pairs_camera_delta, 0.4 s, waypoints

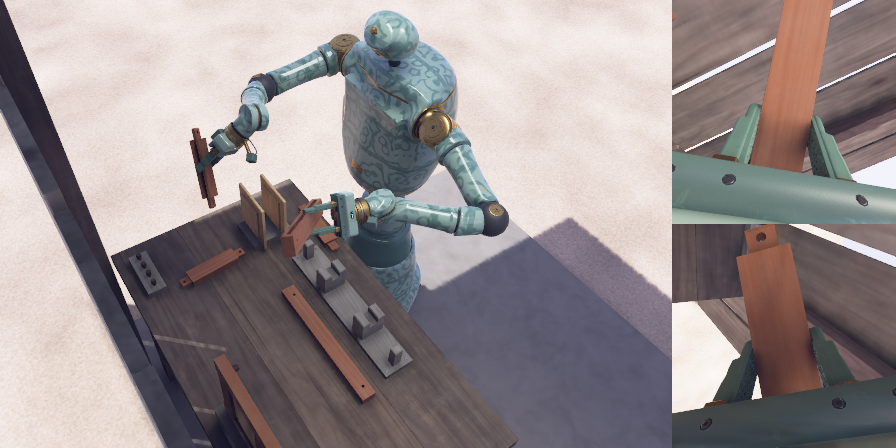R -378 -166 1687, -72 62 30, -23 20 -95, 50. L -66 -5 1456, -90 20 -38, -12 -97 -21, 45. Base. Camera 2388, 4 -66 -75

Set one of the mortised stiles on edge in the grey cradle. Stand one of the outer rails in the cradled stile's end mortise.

R: position x=+0 y=-1 z=+0 rotation rx=+0.0 ry=-0.1 rz=+0.1 grip=-10 | L: position x=+57 y=+72 z=+125 rotation rx=+14.3 ry=-16.2 rz=-4.6 grip=-10 | base forward=+0 left=+0 turn_left=+0.0
